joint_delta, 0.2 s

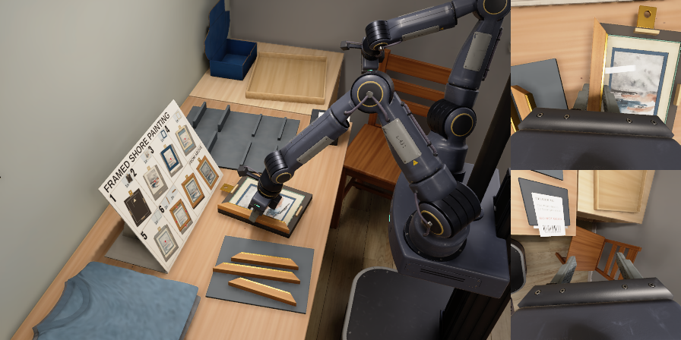R joints -27 -5 -25 118 118 -72 10, 354 -396 278, 15 -57 -81, 21 -78 58, 76. L joints -37 59 -51 96 -128 -29 -45, 561 160 41, 30 -5 -95, -14 -99 1, 24. Torso joints 467. Base. Camera 257 1134 1080, 23 -73 -65, -95 -31 1

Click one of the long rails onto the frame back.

R500502500498501500499500 L513514511493507510494476 B500500500
